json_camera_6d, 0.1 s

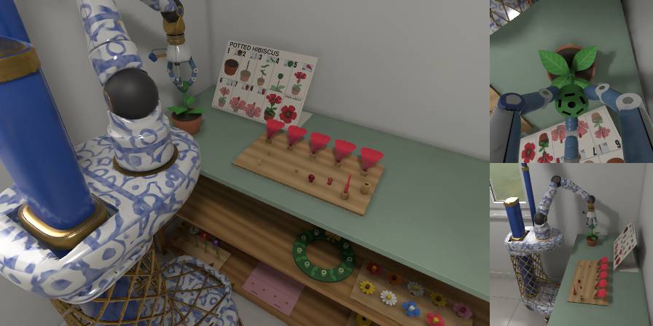R -231 -295 1147, 1 78 63, 1 -63 78, 37, tips 0 -26 146, 23 13 146, -24 14 146. Camera 669, 0 -79 -61
{"arm": {"position": [-0.231, -0.295, 1.147], "rotation": [-1.000, 0.002, 0.011, 0.007, -0.629, 0.777], "gripper": 0.037, "thumb": [0.000, -0.026, 0.146], "index": [0.023, 0.013, 0.146], "middle": [-0.024, 0.014, 0.146]}}

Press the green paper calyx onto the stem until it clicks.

{"arm": {"position": [-0.231, -0.289, 1.151], "rotation": [-1.000, 0.000, 0.012, 0.009, -0.629, 0.778], "gripper": 0.023, "thumb": [0.000, -0.010, 0.139], "index": [0.004, 0.002, 0.136], "middle": [-0.004, 0.001, 0.136]}}
